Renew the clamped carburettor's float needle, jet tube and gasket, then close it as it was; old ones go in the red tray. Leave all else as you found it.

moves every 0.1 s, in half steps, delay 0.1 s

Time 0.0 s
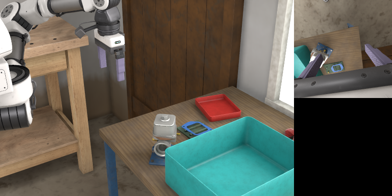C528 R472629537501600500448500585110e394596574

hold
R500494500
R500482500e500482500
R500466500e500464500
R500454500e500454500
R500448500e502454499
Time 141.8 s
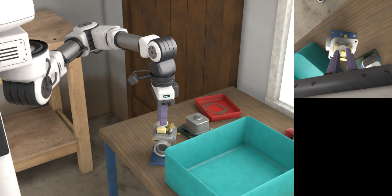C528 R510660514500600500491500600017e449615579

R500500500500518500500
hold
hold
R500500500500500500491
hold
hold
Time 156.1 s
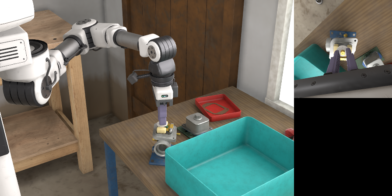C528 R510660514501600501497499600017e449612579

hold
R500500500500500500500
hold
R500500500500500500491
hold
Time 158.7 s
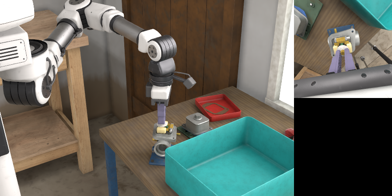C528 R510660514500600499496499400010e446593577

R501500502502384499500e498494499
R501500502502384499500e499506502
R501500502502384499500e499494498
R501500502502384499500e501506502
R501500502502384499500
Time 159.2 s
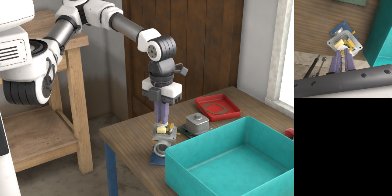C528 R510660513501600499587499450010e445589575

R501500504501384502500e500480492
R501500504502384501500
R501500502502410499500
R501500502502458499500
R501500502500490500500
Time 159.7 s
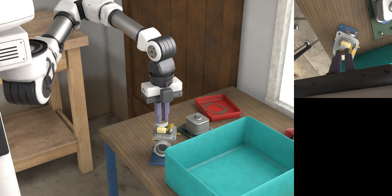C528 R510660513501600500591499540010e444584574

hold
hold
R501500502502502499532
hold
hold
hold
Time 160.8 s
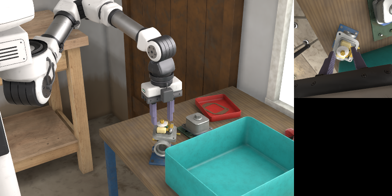C528 R510660514501600500593499538042e444584574

R498504501501574502500e505530511
R498506501501562502500
R500512500500538500500
R500512500500518500500
hold
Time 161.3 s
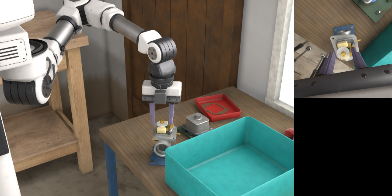C528 R510661514500600500599500484042e445590576

R500502500500502500497
hold
hold
hold
R500500500500498500497
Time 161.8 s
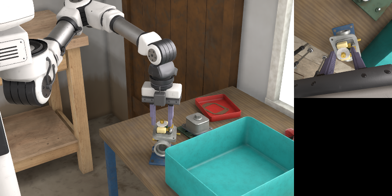C528 R510662514500600500598500481039e446591576

hold
R500500500500500500497
hold
R500500500500500500497
hold
hold
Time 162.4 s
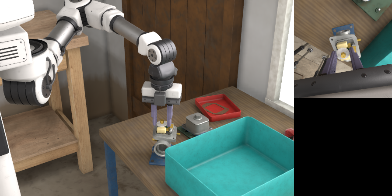C528 R510662514500600500598500481032e446590576

hold
R500480500
R501458504
R501444520
R501448543
R502484570
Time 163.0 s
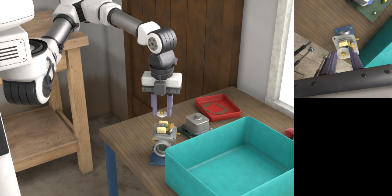C528 R510653517500600500598500481032e443587575

R504524588
R502556588e460544521
R502574578
R502588562
R502596547
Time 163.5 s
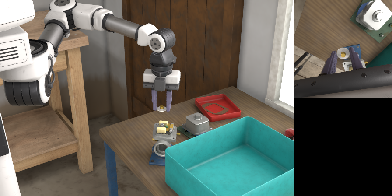C528 R511664539500600500598500481032e432595580

R500598531
R499592519
R500568508
R501544502
R500526500
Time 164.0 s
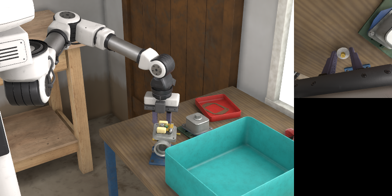C528 R511687545500600500598500481032e432606582

R500514500
hold
hold
R500500500
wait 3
R500500500500500500510
hold
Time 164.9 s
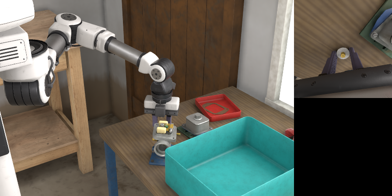C528 R511690545500600500598500481032e432608582

hold
hold
R500492500
R500472500
R499450498
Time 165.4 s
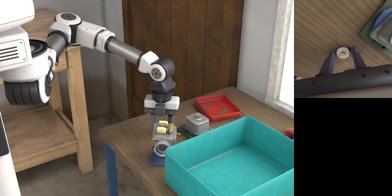C528 R511688545500600500598500481042e432608582

R500434494
R502420485
R505406470
R507400448
R510408429
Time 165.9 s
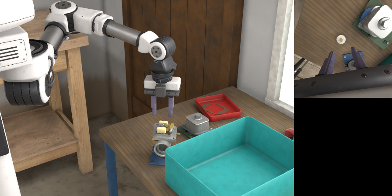C528 R512667540500600500598500481042e431597581

R510424413500500500468
R511444400e560468476
R513470393e578506482
R513504393500502500500e588526481
R509532409
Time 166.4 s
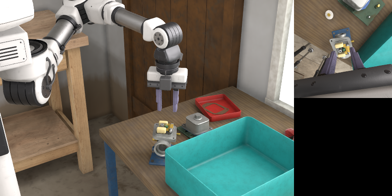C528 R515651514501600501598500481028e446589575

R504550445
R502546477
R501526496
R500508500
hold
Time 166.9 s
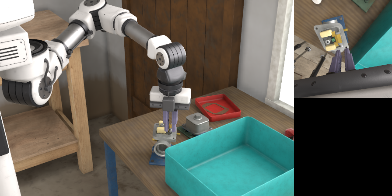C528 R516661504501600501598500481010e458593572

hold
R501510502498500501500
R501520502498498501500
R502518506
R502510508
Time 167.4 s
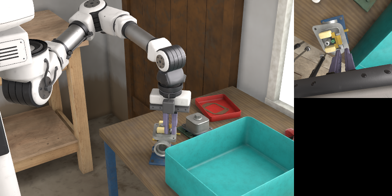C528 R516664504500600500598500481010e458594572

hold
hold
R500500500500500500496
hold
hold
hold
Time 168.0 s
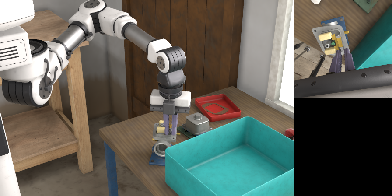C528 R516664505500600500598500482006e457595573

R500500500500500500497
hold
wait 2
R497500488
R495500474
R494498469
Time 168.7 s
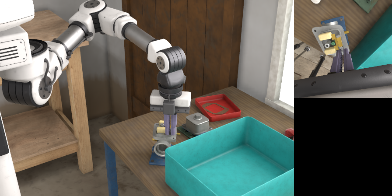C528 R516664504500600500598500482006e458595572

R494498470
R495500472
R494500477
R496500486
hold
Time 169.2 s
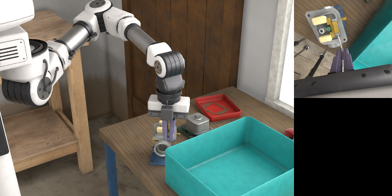C528 R514664496500600500598500482006e463594570

hold
R500500500
R500496500
R500476500
R499454502
R494432518e471478508
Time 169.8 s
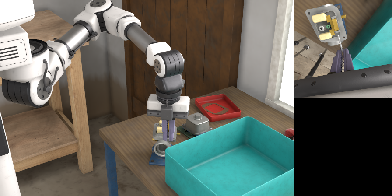C528 R514662496500600500598499481006e463593569

R487422538e451480517
R475440571
R464470598
R459504610
R458530608
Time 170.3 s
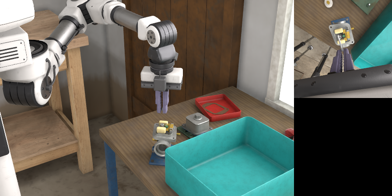C528 R509647510501600500598499482006e446589575

R460554601e406548529
R465568594500500500500
R470582582
R473594571
R479604555
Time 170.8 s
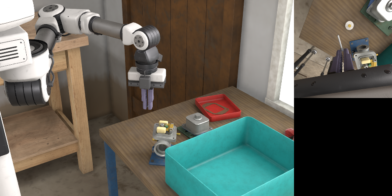C528 R499662537500600499598499482006e420602582

R485608539
R492594523500502500500
R496572509e493542504
R499544502
R498522501
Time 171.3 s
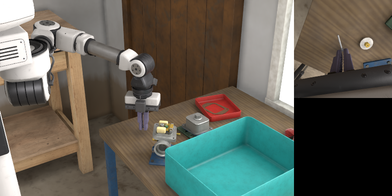C528 R495688547500600499598500481006e414615584

R500508500
hold
hold
R500500500500500500510
R500500500500500500508
hold
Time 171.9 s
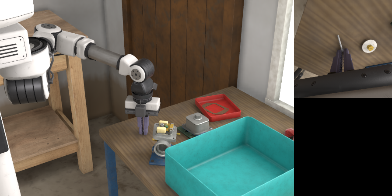C528 R495691547500600499598500481006e414617584

hold
R500486500
R502458499500502500500
R505426495500508500500
R507400486500518500500
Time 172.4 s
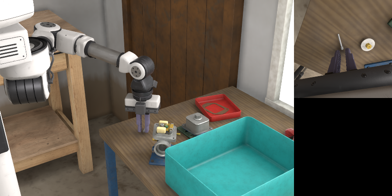C528 R495686547500600499598500480014e414614584

R512390474500536500500
R520390460500554500500
R527398445500572500540e553466497
R532410434498590501540e571476494
R537432426498602501540e582482491
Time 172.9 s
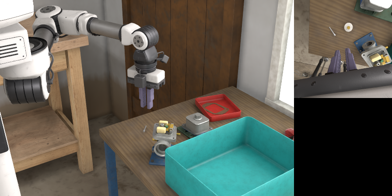C528 R499658538500600500582500443014e421601583

R537456422498606501536e590496489
R536488424498604501500e592516486
R535526427500598500500
R527552443500576500500
R515562469498542501500
